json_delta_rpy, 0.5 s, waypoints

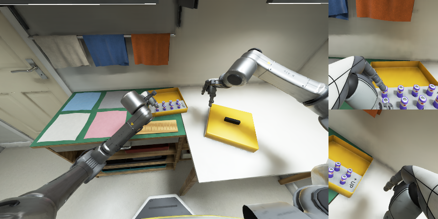R 597 -271 170, 0 6 -100, 100 2 0, 58, tips 10 0 135, 16 101 137, 7 47 79, -11 43 71. L 631 12 116, 24 -54 -81, -94 -34 -5, 15, tips 15 -28 135, 16 -73 136, 7 -47 80, -11 -43 71. Base. Head -4 45. Camera 136 -7 563, 70 -4 -71, -6 -100 0

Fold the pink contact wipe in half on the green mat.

{"right": {"position": {"x": -23.7, "y": 18.8, "z": -10.7}, "rotation": {"roll": 5.5, "pitch": 0.5, "yaw": 2.2}, "grip": 0.42, "thumb": {"thumb_x": 2.2, "thumb_y": 9.8, "thumb_z": -1.0}, "index": {"index_x": 0.1, "index_y": -13.1, "index_z": -1.8}, "middle": {"middle_x": 0.0, "middle_y": -0.1, "middle_z": 1.2}, "ring": {"ring_x": 0.0, "ring_y": 0.9, "ring_z": 0.3}}, "left": {"position": {"x": -24.9, "y": -10.1, "z": 30.2}, "rotation": {"roll": 14.4, "pitch": 4.2, "yaw": -15.2}, "grip": 0.20, "thumb": {"thumb_x": -0.3, "thumb_y": 2.7, "thumb_z": -0.3}, "index": {"index_x": 0.2, "index_y": -3.0, "index_z": 0.0}, "middle": {"middle_x": -0.4, "middle_y": -0.1, "middle_z": -0.8}, "ring": {"ring_x": 0.0, "ring_y": -0.5, "ring_z": -0.8}}}
